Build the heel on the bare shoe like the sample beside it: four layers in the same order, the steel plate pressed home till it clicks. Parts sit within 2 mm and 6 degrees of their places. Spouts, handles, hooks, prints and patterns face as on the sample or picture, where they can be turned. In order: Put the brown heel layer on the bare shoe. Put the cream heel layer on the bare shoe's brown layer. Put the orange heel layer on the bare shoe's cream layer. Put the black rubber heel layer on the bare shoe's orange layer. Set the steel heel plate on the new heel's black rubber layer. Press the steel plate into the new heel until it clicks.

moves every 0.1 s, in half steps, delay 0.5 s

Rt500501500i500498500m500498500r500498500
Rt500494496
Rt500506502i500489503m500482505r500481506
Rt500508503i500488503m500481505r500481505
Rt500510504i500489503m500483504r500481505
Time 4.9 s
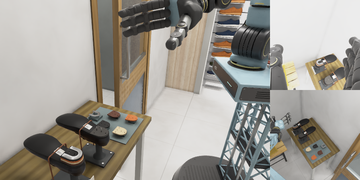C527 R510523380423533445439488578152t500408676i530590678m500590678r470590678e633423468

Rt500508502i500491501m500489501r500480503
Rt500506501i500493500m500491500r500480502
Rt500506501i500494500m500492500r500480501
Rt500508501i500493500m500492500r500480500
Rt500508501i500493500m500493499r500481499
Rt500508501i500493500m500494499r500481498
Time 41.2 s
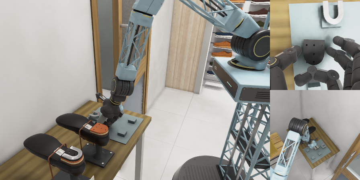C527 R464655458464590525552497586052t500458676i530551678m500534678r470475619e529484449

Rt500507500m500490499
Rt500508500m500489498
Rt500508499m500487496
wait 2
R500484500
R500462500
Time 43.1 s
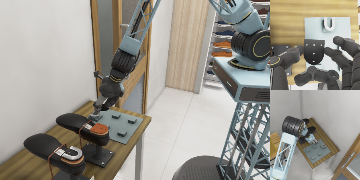C527 R466619448463590523548497588047t500461677i530551678m500532679r470475619e549458455

R511508402
R508516418500498500500
R504524450
R502528476
R500518496
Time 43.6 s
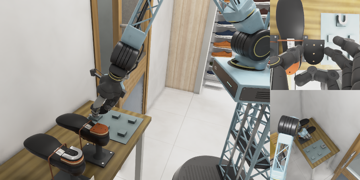C527 R468612422462590522544497590047t500461677i530551678m500532678r470475619e551458445

hold
hold
hold
hold
R502504502498498500500
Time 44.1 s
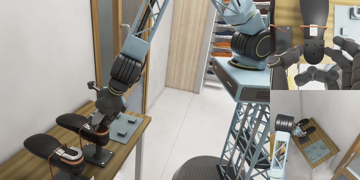C527 R469617407462590522543496590047t500461677i530551678m500532678r470475619e548463438

R502506502496498500500
R500506502
R500506500
R500508500
R500506500
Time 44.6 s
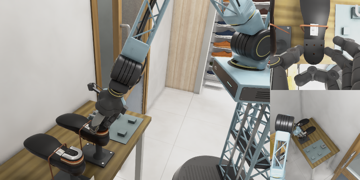C527 R469618407462590521543497590047t500461677i530551678m500532678r470475619e548463438

hold
hold
Rt500491500m500509500
Rt500483499m500512500
Rt500478498m500513500
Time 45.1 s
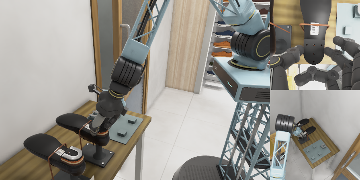C527 R469620407462590520542498591047t500461677i530551678m500532678r470475619e547464438

Rt500491499m500507500
R500500502t500503500m500500499
Rt500509500m500497500
Rt500508500
hold
Rm500499500
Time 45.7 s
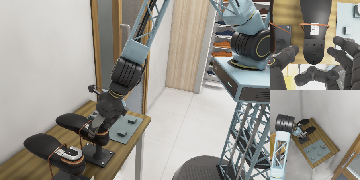C527 R469620407462590520542498591077t500444676i530551678m500544678r470475619e547464438

hold
R500500500
hold
R500498500
R500482500
R500466506
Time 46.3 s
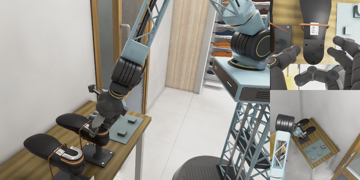C527 R469620407462590520542498591065t500453676i530551678m500541678r470475619e547464438

R492462532
R482470564
R474484586
R473494598500500502500e502488542
R473500602e500492538
R471500602e496496542
R471504602502500500500
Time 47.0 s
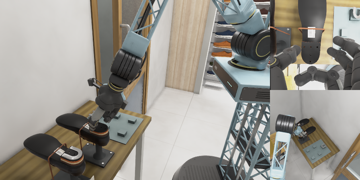C527 R468613413462590520542498591065t500453676i530551678m500541678r470475619e549459444

R471512602
R473526598502502502500
R475542592
R476558584
R478568576502500502500
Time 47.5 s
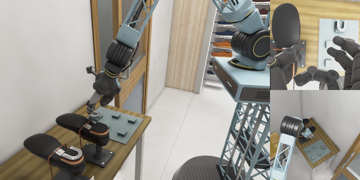C527 R460613440461590520542498591065t500453676i530551678m500541678r470475619e549458456

R480574572
R482576568
R484570562e460554486
R484560552e466548490
R490544536e474538500
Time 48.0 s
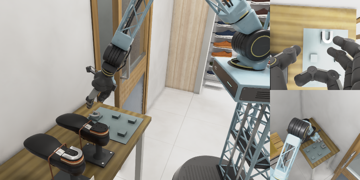C527 R454625464461589522543497590065t500453676i530551678m500541678r470475619e541465462

R492530526e482526510
R496514514
hold
hold
hold
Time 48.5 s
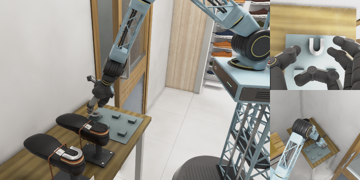C527 R450642479460589522543497590065t500453676i530551678m500541678r470475619e531478462

hold
R500510500
R498522500
R498534500
R498538502
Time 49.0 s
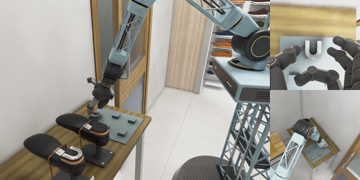C527 R449644481460589522543497590065t500453676i530551678m500541678r470475619e530480463

R500532502
R500520500
hold
R500502500
hold
hold
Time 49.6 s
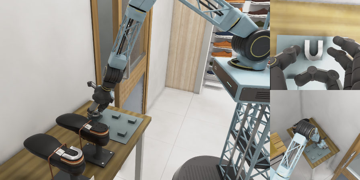C527 R449651481460589522543497590065t500453676i530551678m500541678r470475619e526486466

Rt500511500m500490500
Rm500488500
hold
Rt500504500m500495500
Rt500505499m500494499
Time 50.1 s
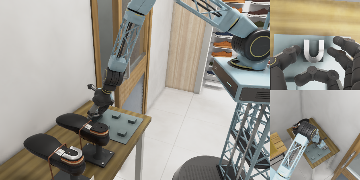C527 R449653481460589522543497590065t500453676i530551678m500541678r470475619e525487467

Rt500506499m500491499
Rt500508499m500489498
Rt500509498m500487497
Rt500511498m500485496
Rt500511498m500484495
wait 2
R500482500
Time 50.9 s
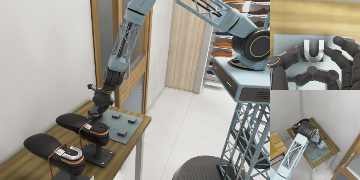C527 R449653481460589522543497590045t500462676i530551678m500531679r470475619e525487467

R500462498
R504438488
R508424476502500500500
R512414460
R518414444
R518414440
R518414438
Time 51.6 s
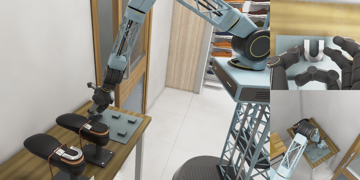C527 R449648480460589522543497590045t500462676i530551678m500530679r470475619e529481463

R518416434
R522420432
R524430424
R524442416500500498500
R527462406
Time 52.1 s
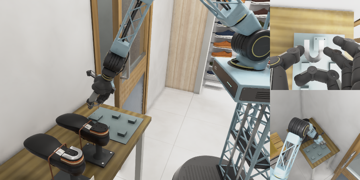C527 R453625468460589523543496590045t500462676i530551678m500530679r470475619e542464460

R527480400
R531494398e510500448
R531498398e508502444
R531498398502500500500
R529502400
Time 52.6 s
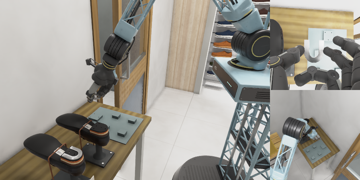C527 R458607448460589523543496590045t500462676i530551678m500530679r470475619e552454458

R527510410500500498500
R524516424
R514522452
R506526480
R502518496
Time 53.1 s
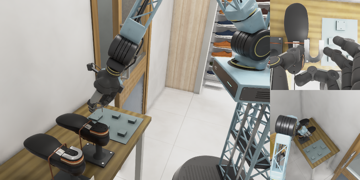C527 R466605420460589524543495590045t500462676i530551678m500530679r470475619e554455444

hold
hold
R500500500
hold
R500502502
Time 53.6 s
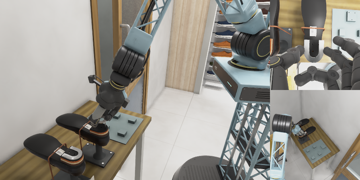C527 R470611406461589524543495590045t500462676i530551678m500530679r470475619e552459437

R500504502500500498500
R498508502
R498510500
R500510500
R502510500
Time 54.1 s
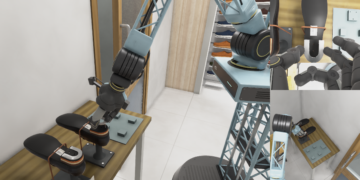C527 R470611406461589523543495590045t500462676i530551678m500530679r470475619e552459437

R500510502
R500508500
R500508500
R502510500
R500510500
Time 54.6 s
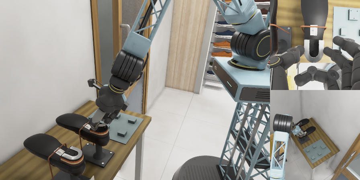C527 R470614406462589523543495590045t500462676i530551678m500530679r470475619e550461437

R500510500
R500510500
R502508500
R500504500
hold
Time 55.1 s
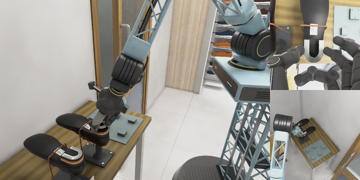C527 R470616407462589523543495590045t500462676i530551678m500530679r470475619e549463436

hold
Rt500490500m500512500
Rt500484499
Rt500480499m500513500
R500500500t500493500m500506500
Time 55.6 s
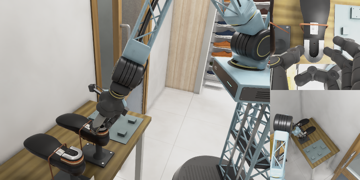C527 R470618406462589523543495590045t500462676i530551678m500530679r470475619e548463435

Rt500504500m500499500
Rt500508500m500496500
Rt500507500
hold
hold
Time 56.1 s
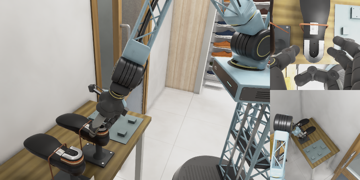C527 R470618407462589523543495590073t500446676i530551678m500543678r470475619e548464435

hold
R500488502496498502500
R500476504494498504500
R500472504494498502500
R500478502494498502500
R498488502
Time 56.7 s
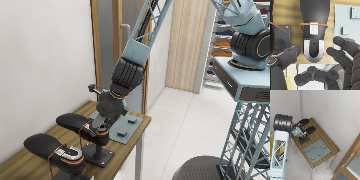C527 R470618407462589523543495590061t500455676i530551678m500539678r470475619e548464435

hold
R500498500
hold
hold
hold
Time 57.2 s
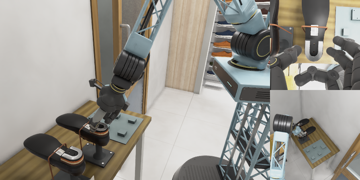C527 R470613407459590518541500591061t500455676i530551678m500539678r470475619e552459439

Rt500519501m500489501
hold
Rt500519500m500489500
Rt500515499m500487499
hold
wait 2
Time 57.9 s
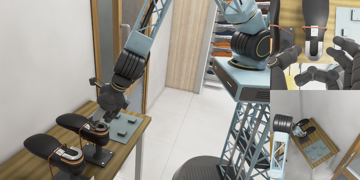C527 R470613407459590518541500591048t500463677i530551678m500534679r470475619e552459439

hold
hold
R500502500
R500506500
R500510500
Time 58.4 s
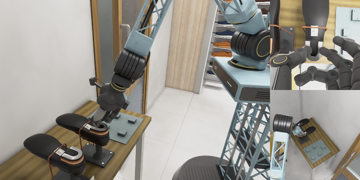C527 R470613407459590518541500591014t500481676i530551678m500519678r470475619e552459439

R500510500e500506488
R500510502
R500510502
R502514502t500499501
R502518502t500498501m500499500
R502522502t500497502
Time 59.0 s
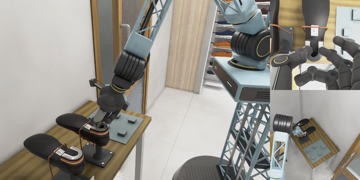C527 R470615407459590518541500591014t500482676i530551678m500519678r470475619e551460437

R500526502
R500528502t500496502
R500532502m500498500
R500534502t500495503
R498502500500500500500
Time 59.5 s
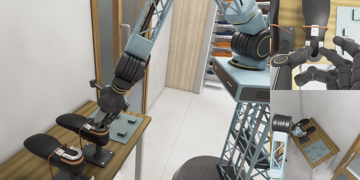C527 R470615407459589518541501591014t500482675i530551678m500519678r470475619e551460436

R498502500502500498500
R498504500t500499500m500501500
Rt500501498m500501500
Rt500503497
Rt500504497
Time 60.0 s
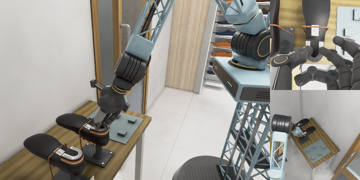C527 R470615407458589517541502591013t500482676i530551678m500518678r470475619e552460436

Rt500504498
R504484504502500498500t500503499
R506458502t500499501m500502501
R506444500t500498502
R506450502m500501500
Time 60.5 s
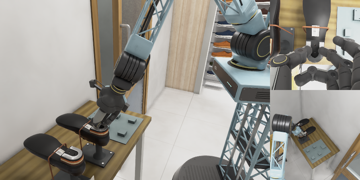C527 R469615407458589518541501591013t500482675i530551678m500518678r470475619e551460436

R502470500
R500486500m500499500
hold
hold
R504482504t500493500i500490501m500506500r500502511
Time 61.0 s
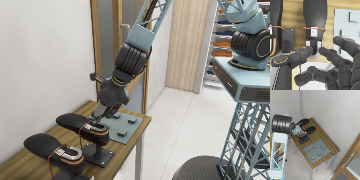C527 R471606407459589519541500591014t500482675i530551678m500519678r470475619e556455441

R508462510t500488500i500477500m500509500r500548557
R510442514t500486500i500483500m500512500r500555556
R512432516t500487500i500494499m500512500r500553536
R510432514t500487500i500505499m500512500r500531509
R512440514t500488500i500509500m500511500r500518502
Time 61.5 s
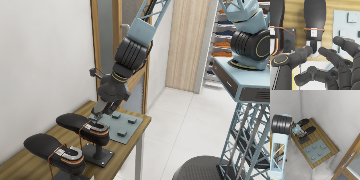C527 R471603407459589519541500591016t500480676i530549678m500519678r470475622e557453442

R508456510t500488500i500511500m500511500r500514501
R504472506t500488500i500511500m500511500r500512501
R502486504t500488500i500511500m500512500r500512500
Rt500488500i500511500m500512500r500511500
R500500500t500487500i500512500m500512500r500512500
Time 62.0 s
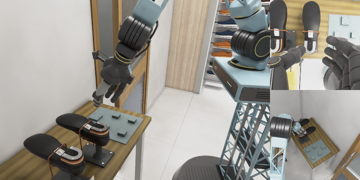C527 R474587411459589519541500591053t500461676i530538678m500537678r470536678e567444450

Rt500487500i500512500m500511500r500512500
Rt500487500i500511500m500511500r500511500
Rt500488500i500511500m500511500r500511500
Rt500488500i500511500m500511500r500511500
Rt500486499i500511499m500511499r500511499
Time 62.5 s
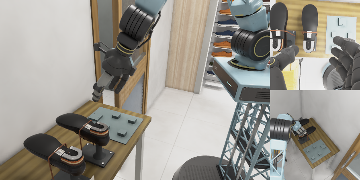C527 R475583412459589519541500591088t500444676i530555678m500555679r470555678e569443452

Rt500488499i500511499m500511499r500511499
Rt500488500i500511500m500511500r500511500
Rt500490500i500511500m500510500r500510500
Rt500489500i500510500m500511500r500507501
Ri500507500r500507500
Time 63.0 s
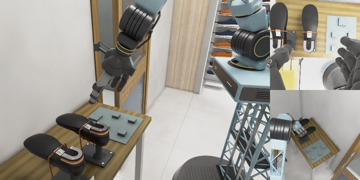C527 R475583412459589519541500591123t500426676i530572678m500572679r470572678e569443451

hold
hold
hold
hold
hold
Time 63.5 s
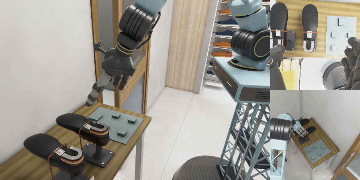C527 R475583412459589519541500591152t500409676i530590678m500590678r470588678e569443451

hold
hold
hold
hold
hold
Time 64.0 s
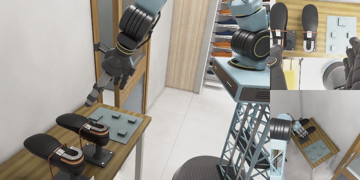C527 R475583412459589519541500591152t500407676i530591678m500591678r470591678e569443451

hold
hold
hold
hold
hold
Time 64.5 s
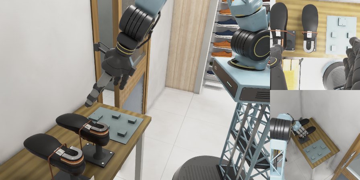C527 R475583412459589519541500591152t500407676i530591678m500591678r470591678e569443451

done
